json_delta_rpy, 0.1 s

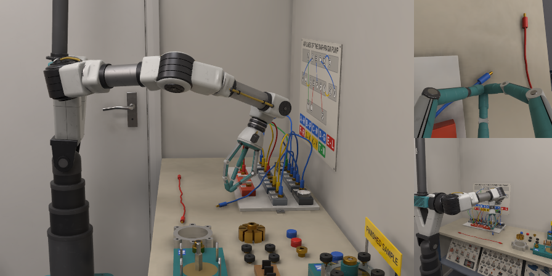R 558 -271 56, -42 -22 -88, -77 59 22, 0, tips 0 -3 199, 5 4 198, -6 4 198. Base. Camera 351 -1933 583, 8 97 -21, 100 -8 0

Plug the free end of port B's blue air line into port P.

{"arm": {"position": {"x": 2.7, "y": 13.3, "z": 14.7}, "rotation": {"roll": 2.4, "pitch": -5.6, "yaw": -0.8}, "thumb": {"thumb_x": 0.0, "thumb_y": 2.1, "thumb_z": 0.1}, "index": {"index_x": -2.1, "index_y": -2.1, "index_z": 0.2}, "middle": {"middle_x": 2.1, "middle_y": -1.1, "middle_z": -0.1}}}
